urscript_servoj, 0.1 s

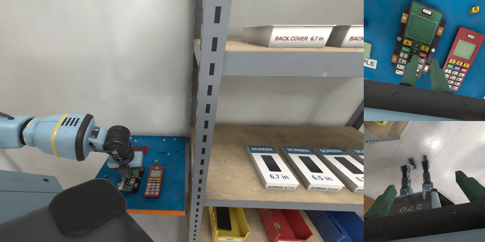R joints 121 31 -52 129 -52 115 -70, 263 -141 358, 0 0 -100, 0 -100 0, 110. L joints 57 96 -57 132 -111 71 -95, 327 452 60, 14 12 -98, 68 -73 0, 23. Torso joints 458. Base. Head 39 32. Camera 150 56 547, 66 54 -52, 63 -78 0
servoj([2.1080, 0.5382, -0.9142, 2.2549, -0.9130, 2.0102, -1.2179]) # right
rq_move(0) # right
servoj([0.9952, 1.6733, -0.9912, 2.2961, -1.9337, 1.2340, -1.6572]) # left
rq_move(202) # left
set_torso([0.458])
set_base([0.000, 0.000, 0.0000])
set_head([0.6807, 0.5503])

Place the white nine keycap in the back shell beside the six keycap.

servoj([1.0282, 1.5437, -0.9273, 2.1314, -1.8379, 1.3714, -1.4349]) # left
